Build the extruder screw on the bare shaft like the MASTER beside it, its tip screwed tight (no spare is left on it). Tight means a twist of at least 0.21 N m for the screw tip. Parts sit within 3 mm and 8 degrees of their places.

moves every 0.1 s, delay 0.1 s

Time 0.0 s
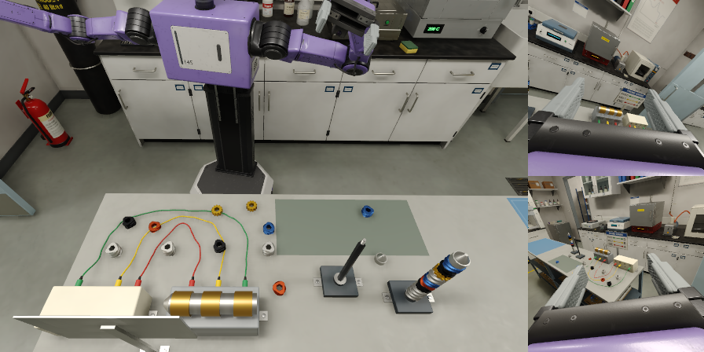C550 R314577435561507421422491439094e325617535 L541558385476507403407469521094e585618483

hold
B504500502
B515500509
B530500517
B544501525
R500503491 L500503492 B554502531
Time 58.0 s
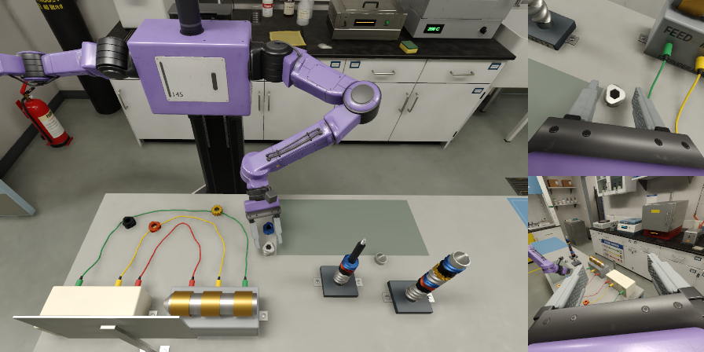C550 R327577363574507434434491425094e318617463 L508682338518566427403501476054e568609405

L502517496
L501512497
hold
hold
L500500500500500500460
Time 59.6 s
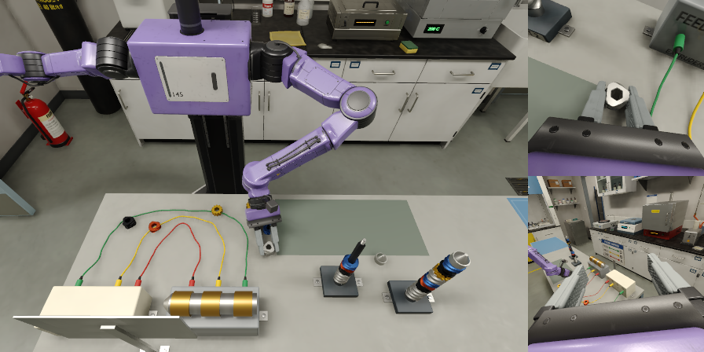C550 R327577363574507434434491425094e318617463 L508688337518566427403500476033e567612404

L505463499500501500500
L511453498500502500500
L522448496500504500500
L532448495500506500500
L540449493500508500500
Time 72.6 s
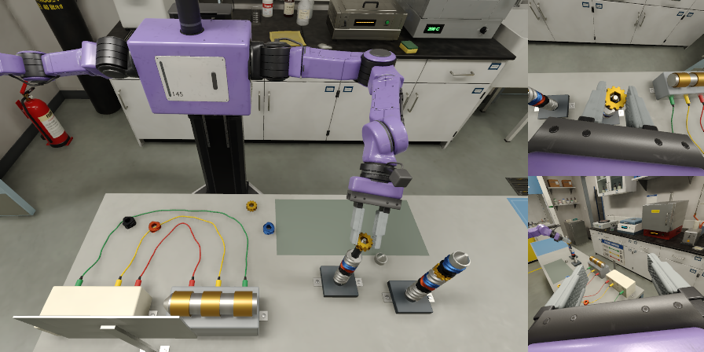C550 R327577363574507434434491425094e318617463 L554631314484566427402500521032e583600435

L500537500
L500533500
L500524500500500500522
L500514500
hold
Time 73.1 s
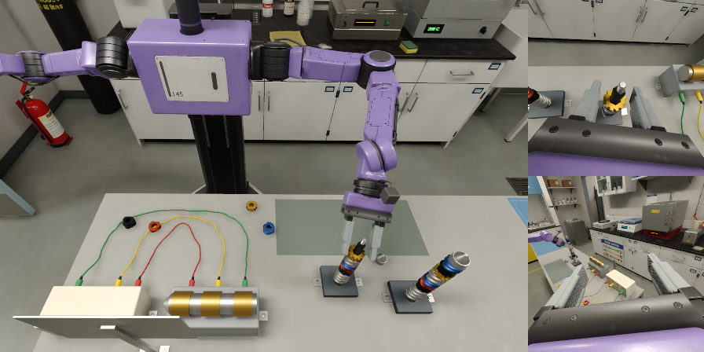C550 R327577363574507434434491425094e318617463 L554643314484566426402500521054e583602435

hold
hold
hold
L503498511
L504495522
L499493538500502500500
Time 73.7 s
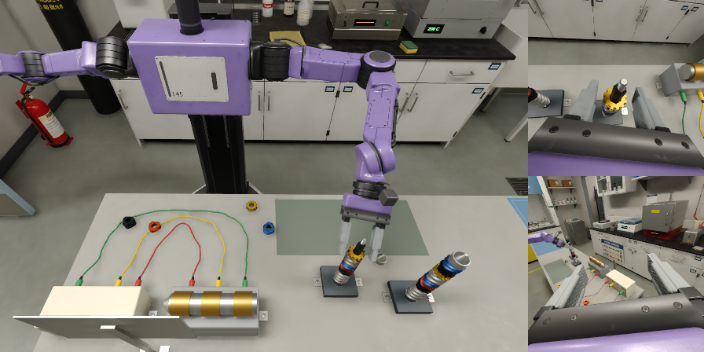C550 R327577363574507434434491425094e318617463 L554644314484566427402500521054e584602436

L489494548500505500500
L472497551500509500500
L456501548500512499500
L444505543500514499500
L438507539500514500500
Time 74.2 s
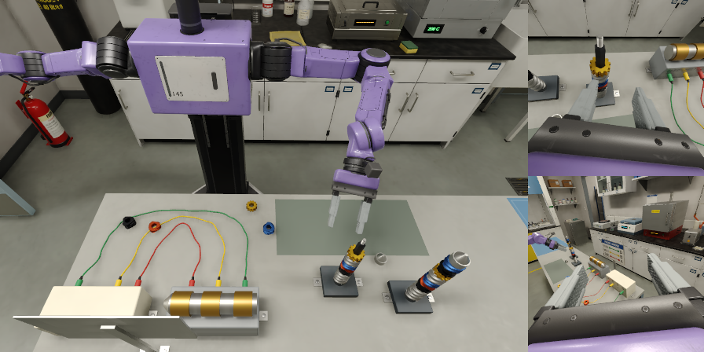C550 R327577363574507434434491425094e318617463 L548642331479566428404500528054e586607451

L434510534500515500500
L432512529501515500500
L430514523501515500500
L429516517500515501500
L428517512500515501500
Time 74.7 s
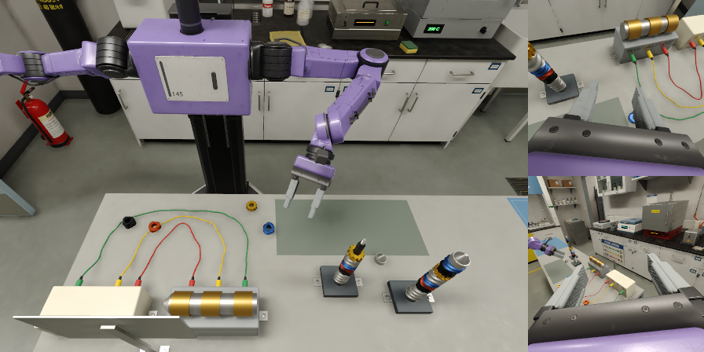C550 R327577363574507434434491425094e318617463 L522646344465566433412501547054e585608452

Re500500499 L428518509500515501500e493491452
L428518508500515501500
L428519507500515501500
L428518507500514501500
L428517508500514501500
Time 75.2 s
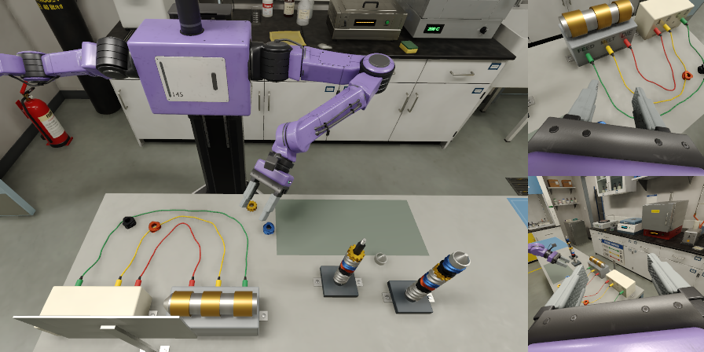C550 R327577363574507433434491425094e318617463 L493653347452566442423500564054e583604433

L428517510500514501500
L429516511500515501500
L429516513499515501500
Re500500500 L430515514499515501500e459510451
Re500500499 L430515516499514501500e456513454
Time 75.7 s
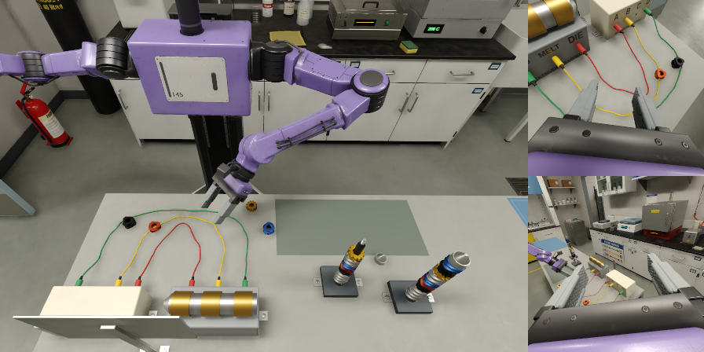C550 R327577363574507433434491425094e318617463 L464660350441565453437500578054e571603409

L430515516500514501500e451513457
Re500498502 L430515515499514501500e449513461
L430515515499514500500e445513464
L430515514499514500500
L430515514499514500500
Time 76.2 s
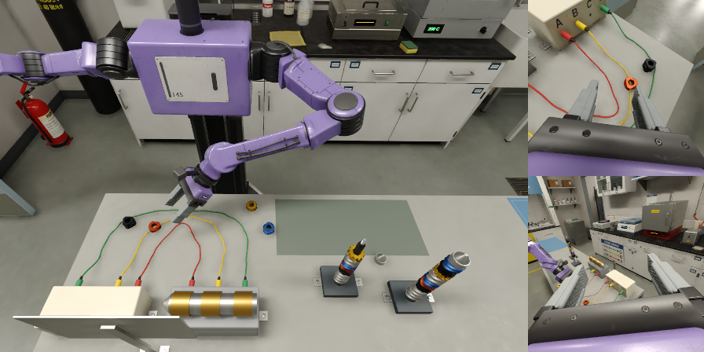C550 R327577363574507433434491425094e318617463 L436667356432565465454500589054e553608392

L430516513500514501500
L433515512500514501500
L443513510499512501500
L457509507499509501500
L474505504
